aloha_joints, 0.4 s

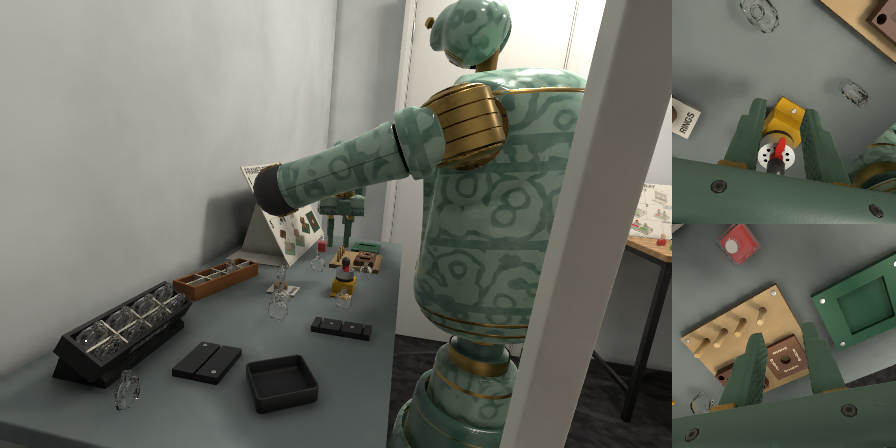R joints 73 51 -70 114 117 -119 100, 441 -238 115, -1 0 -100, -1 -100 0, 30. L joints 74 10 -79 108 116 -129 86, 367 -15 101, 0 1 -100, -81 -59 0, 30. Torso joints 320. Base. Camera -20 809 343, 42 -88 -21, -89 -45 8
[1.283, 0.177, -1.382, 1.883, 2.019, -2.259, 1.497, 0.27, 1.278, 0.896, -1.224, 1.981, 2.039, -2.076, 1.737, 0.27, 0.320, 0.000, 0.000, 0.000]

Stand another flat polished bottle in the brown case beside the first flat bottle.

[1.235, 0.009, -1.458, 1.886, 1.974, -2.274, 1.504, 0.27, 1.281, 0.896, -1.224, 1.983, 2.042, -2.078, 1.740, 0.27, 0.320, 0.000, 0.000, 0.000]
